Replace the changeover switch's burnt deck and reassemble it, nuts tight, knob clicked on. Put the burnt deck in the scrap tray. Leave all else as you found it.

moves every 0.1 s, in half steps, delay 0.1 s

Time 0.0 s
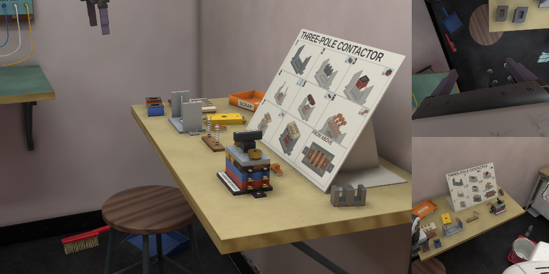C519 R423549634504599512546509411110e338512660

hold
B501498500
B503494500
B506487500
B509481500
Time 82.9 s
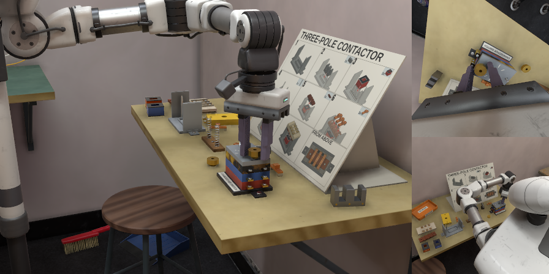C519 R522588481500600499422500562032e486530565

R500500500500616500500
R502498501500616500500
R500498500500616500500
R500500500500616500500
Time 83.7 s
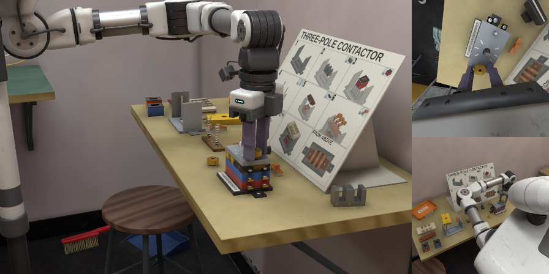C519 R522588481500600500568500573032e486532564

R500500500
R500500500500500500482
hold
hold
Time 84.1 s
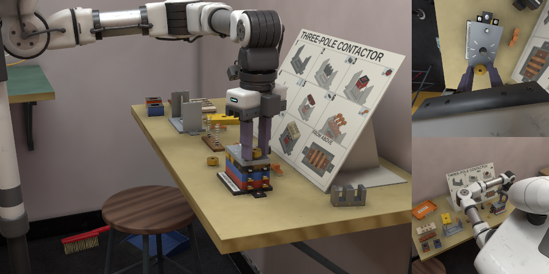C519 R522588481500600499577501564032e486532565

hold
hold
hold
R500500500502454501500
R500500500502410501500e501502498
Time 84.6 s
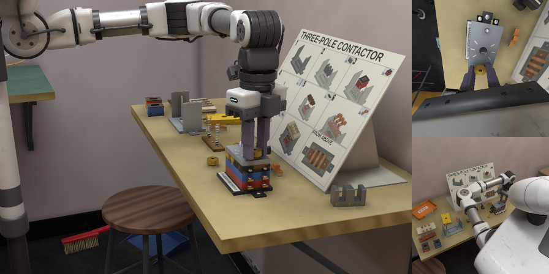C519 R522588481500600499577501564025e486532565

R500500500500390500500
R500500500500388500500
R500500500502388501500
R500500500502388501500
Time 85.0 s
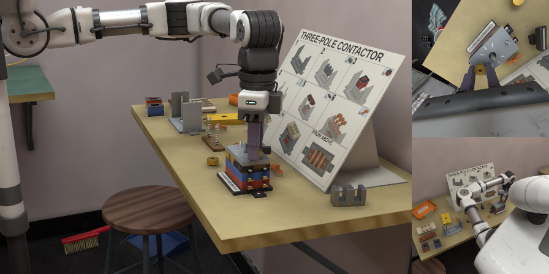C519 R522588481500600499516501599025e486532565

R500500500500388500500
R500500500502388501500
R500500500502388501500
R500502500500388500500
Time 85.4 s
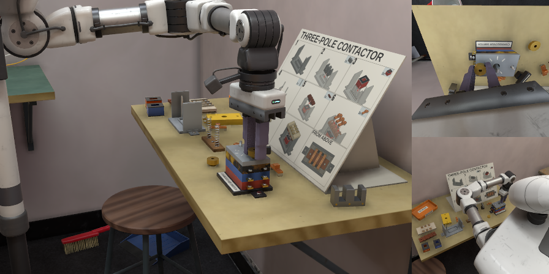C519 R522588481500600500440501580025e486530565

R500502500499388502500
R500502500499388502500
R501502498500388500500e501502498
R501502498499386502500
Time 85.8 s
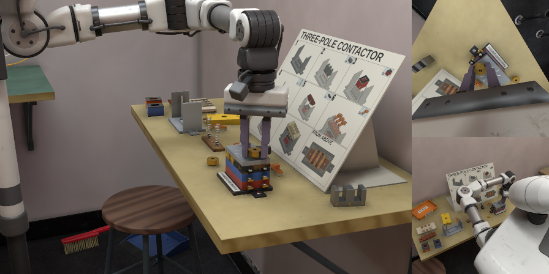C519 R522588481501600500401501513025e486529565

R501502498499386502500
R501502498500388500500
R501502498500388500500
R501502498500388500500
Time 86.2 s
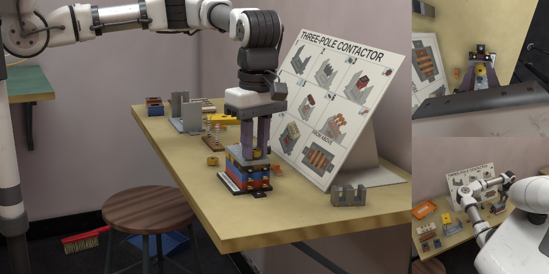C519 R521588481500600500423500437025e486528564

R501502498500388500500
R502502501500388500500
R502502501500388500500
R502502501500388500500
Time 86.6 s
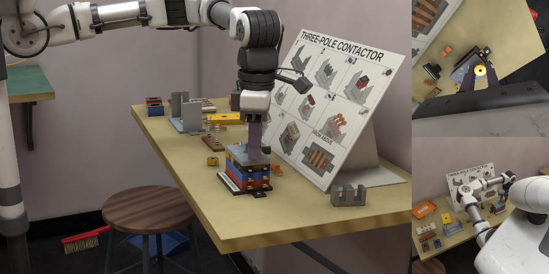C519 R521588481500600500492500400025e485526564

R502502501500388500500
R502502501500388500500
R502502501500388500500
R502502501500386500500
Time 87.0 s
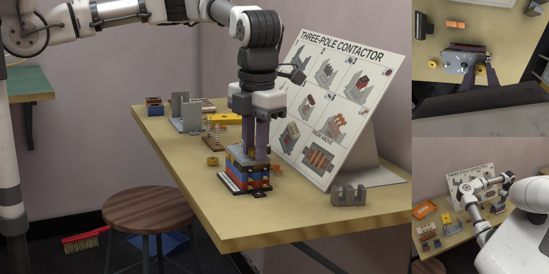C519 R521588481500600500566500425025e485523564

R502502501500386500500
R500502500500396500510
R500502500500434500507e498496499
R500502500500474500500
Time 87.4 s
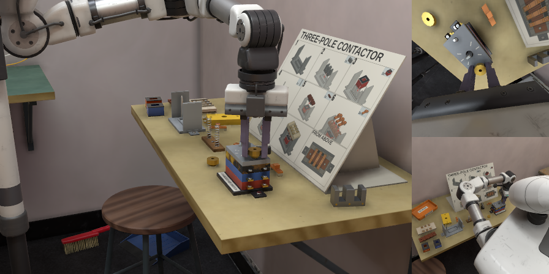C519 R522588481500600500600500495025e484519563

hold
R500500500500500500500
R500500500
hold
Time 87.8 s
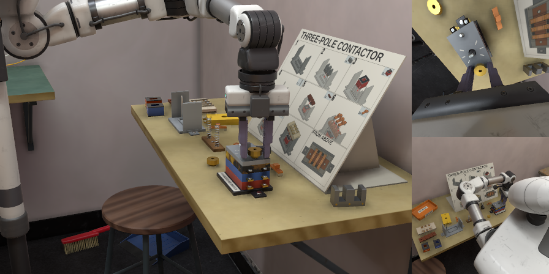C519 R522588481500600500600500507032e484520563

hold
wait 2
R500500500500546500500
R500500500500592500500
R500500500500614500500
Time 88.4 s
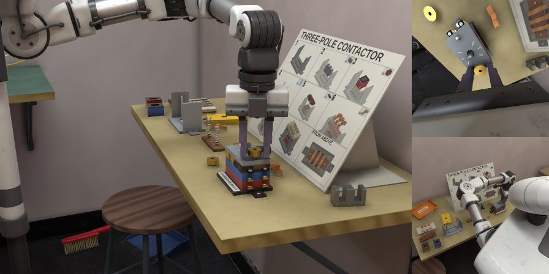C519 R522588481500600500599500485032e485520563

R500500500500616500500
R500500500500618500500
R500500500498616499500
R500500500498616499500
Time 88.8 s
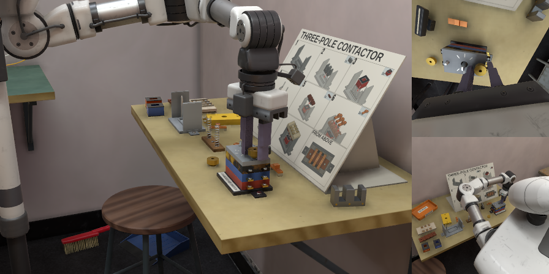C519 R522588481500600500555500417032e485523564

R500500500500616500500
R500500500500616500500
R500500500500616500500
R500500500500616500500
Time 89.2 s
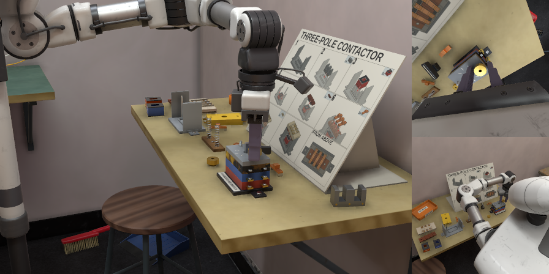C519 R522588481500600500476500403032e485526564

R500500500500616500500
R500500500500616500500
R500500500498618499500
R500500500498618499500
